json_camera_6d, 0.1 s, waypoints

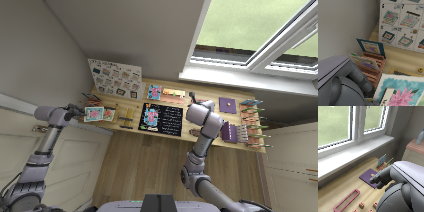R 234 -10 618, -8 -6 100, 98 -16 6, 96, tips 15 -12 123, 26 105 124, 5 106 125, -16 106 122, -40 102 103. L -513 56 734, 38 45 81, 58 57 -59, 0, tips 15 -39 123, 21 -52 125, 5 -51 125, -12 -42 56, -28 -39 51. Base. Camera 1722, 0 -37 -93
{"right": {"position": [0.234, -0.010, 0.618], "rotation": [-0.156, -0.985, -0.070, 0.985, -0.161, 0.065], "gripper": 0.096, "thumb": [0.015, -0.012, 0.123], "index": [0.026, 0.105, 0.124], "middle": [0.005, 0.106, 0.125], "ring": [-0.016, 0.106, 0.122], "little": [-0.040, 0.102, 0.103]}, "left": {"position": [-0.513, 0.056, 0.734], "rotation": [0.722, -0.690, 0.048, 0.580, 0.566, -0.586], "gripper": 0.000, "thumb": [0.015, -0.039, 0.123], "index": [0.021, -0.052, 0.125], "middle": [0.005, -0.051, 0.125], "ring": [-0.012, -0.042, 0.056], "little": [-0.028, -0.039, 0.051]}, "base": [0.000, 0.000, 0.000]}

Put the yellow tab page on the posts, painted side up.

{"right": {"position": [0.234, -0.010, 0.618], "rotation": [-0.156, -0.985, -0.070, 0.985, -0.161, 0.065], "gripper": 0.096, "thumb": [0.015, -0.012, 0.123], "index": [0.026, 0.105, 0.124], "middle": [0.005, 0.106, 0.125], "ring": [-0.016, 0.106, 0.122], "little": [-0.040, 0.102, 0.103]}, "left": {"position": [-0.497, 0.061, 0.746], "rotation": [0.482, -0.876, 0.005, 0.639, 0.347, -0.686], "gripper": 0.000, "thumb": [0.017, -0.057, 0.116], "index": [0.020, -0.040, 0.120], "middle": [0.005, -0.043, 0.120], "ring": [-0.011, -0.041, 0.057], "little": [-0.027, -0.039, 0.052]}, "base": [0.000, -0.001, 0.000]}
